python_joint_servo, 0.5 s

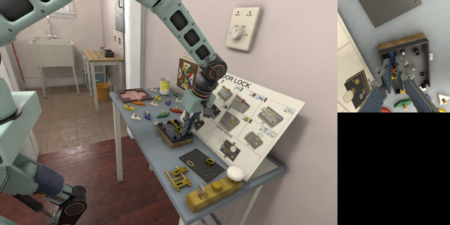R joints 16 53 18 80 1 53 -104, 604 21 57, -4 26 -96, -99 -15 0, 9. Torso joints 347. Base. Camera 308 -491 429, 34 82 -46, 94 -34 9
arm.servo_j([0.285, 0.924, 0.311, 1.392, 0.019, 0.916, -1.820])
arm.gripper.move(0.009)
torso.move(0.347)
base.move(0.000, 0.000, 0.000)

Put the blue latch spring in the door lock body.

arm.servo_j([0.284, 0.918, 0.311, 1.400, 0.018, 0.912, -1.817])
arm.gripper.move(0.025)
